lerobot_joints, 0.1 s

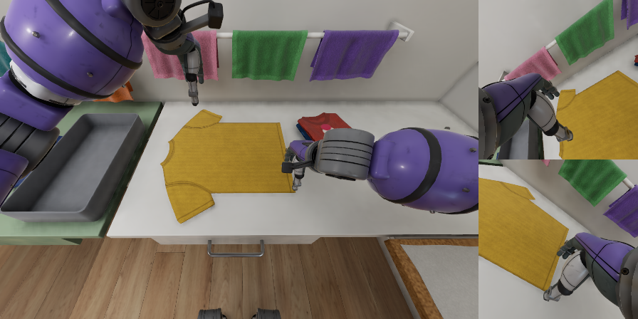R joints 89 56 -79 134 34 -83 78, 443 -148 887, -1 0 -100, 100 0 -1, 80, tips 15 -1 124, 21 93 126, 4 95 125, -12 95 122. L joints 101 31 -53 107 47 -105 57, 561 102 1067, 0 0 -100, -100 -5 0, 79, tips 15 0 124, 21 -93 126, 4 -95 125, -12 -95 122. Torso joints 415. Base. Head 0 52. Camera 167 0 1289, 62 0 -78, 0 -100 0
{"right_j1.pos": 88.7, "right_j2.pos": 56.1, "right_j3.pos": -79.3, "right_j4.pos": 134.0, "right_j5.pos": 33.5, "right_j6.pos": -82.9, "right_j7.pos": 78.2, "right_grip.pos": 83, "right_thumb_x.pos": 15.2, "right_thumb_y.pos": -0.5, "right_thumb_z.pos": 124.4, "right_index_x.pos": 21.0, "right_index_y.pos": 93.1, "right_index_z.pos": 125.6, "right_middle_x.pos": 4.0, "right_middle_y.pos": 94.9, "right_middle_z.pos": 125.3, "right_ring_x.pos": -12.5, "right_ring_y.pos": 94.9, "right_ring_z.pos": 121.7, "left_j1.pos": 101.1, "left_j2.pos": 31.2, "left_j3.pos": -52.6, "left_j4.pos": 107.0, "left_j5.pos": 47.2, "left_j6.pos": -104.8, "left_j7.pos": 57.4, "left_grip.pos": 82, "left_thumb_x.pos": 15.3, "left_thumb_y.pos": 0.0, "left_thumb_z.pos": 124.4, "left_index_x.pos": 21.0, "left_index_y.pos": -93.2, "left_index_z.pos": 125.6, "left_middle_x.pos": 4.1, "left_middle_y.pos": -94.8, "left_middle_z.pos": 125.3, "left_ring_x.pos": -12.4, "left_ring_y.pos": -95.1, "left_ring_z.pos": 121.6, "t1.pos": 414.8, "forward.pos": 0.0, "left.pos": 0.0, "turn_left.pos": 0.0, "pan.pos": 0.0, "tilt.pos": 51.7}

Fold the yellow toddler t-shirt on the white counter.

{"right_j1.pos": 88.1, "right_j2.pos": 56.1, "right_j3.pos": -79.6, "right_j4.pos": 133.9, "right_j5.pos": 32.7, "right_j6.pos": -82.6, "right_j7.pos": 78.5, "right_grip.pos": 61, "right_thumb_x.pos": 15.2, "right_thumb_y.pos": 11.5, "right_thumb_z.pos": 124.4, "right_index_x.pos": 21.0, "right_index_y.pos": 82.1, "right_index_z.pos": 125.6, "right_middle_x.pos": 4.0, "right_middle_y.pos": 82.9, "right_middle_z.pos": 125.3, "right_ring_x.pos": -12.5, "right_ring_y.pos": 82.9, "right_ring_z.pos": 121.7, "left_j1.pos": 98.5, "left_j2.pos": 33.6, "left_j3.pos": -54.3, "left_j4.pos": 111.2, "left_j5.pos": 46.0, "left_j6.pos": -104.4, "left_j7.pos": 61.5, "left_grip.pos": 61, "left_thumb_x.pos": 15.3, "left_thumb_y.pos": -12.0, "left_thumb_z.pos": 124.4, "left_index_x.pos": 21.0, "left_index_y.pos": -82.2, "left_index_z.pos": 125.6, "left_middle_x.pos": 4.1, "left_middle_y.pos": -82.8, "left_middle_z.pos": 125.3, "left_ring_x.pos": -12.4, "left_ring_y.pos": -83.1, "left_ring_z.pos": 121.6, "t1.pos": 414.7, "forward.pos": 0.0, "left.pos": 0.0, "turn_left.pos": 0.0, "pan.pos": 0.0, "tilt.pos": 51.8}
